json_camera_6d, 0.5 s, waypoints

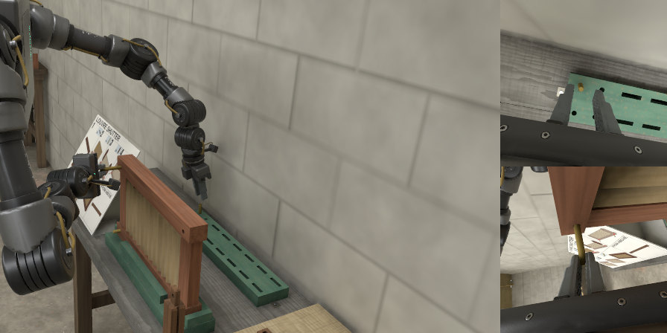R -408 9 1356, 7 -15 99, 5 99 14, 8. L -162 90 1645, 12 87 48, 54 34 -77, 28. Base. Camera 790, 10 -93 -35
{"right": {"position": [-0.408, 0.009, 1.356], "rotation": [0.996, -0.038, -0.075, 0.048, 0.989, 0.143], "gripper": 0.008}, "left": {"position": [-0.162, 0.090, 1.645], "rotation": [0.831, -0.352, 0.430, 0.542, 0.344, -0.766], "gripper": 0.028}, "base": [0.000, 0.000, 0.000]}

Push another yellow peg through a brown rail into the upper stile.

{"right": {"position": [-0.396, 0.008, 1.362], "rotation": [0.996, -0.037, -0.075, 0.048, 0.988, 0.144], "gripper": 0.000}, "left": {"position": [-0.162, 0.090, 1.645], "rotation": [0.832, -0.350, 0.429, 0.541, 0.343, -0.768], "gripper": 0.029}, "base": [0.000, 0.000, 0.000]}
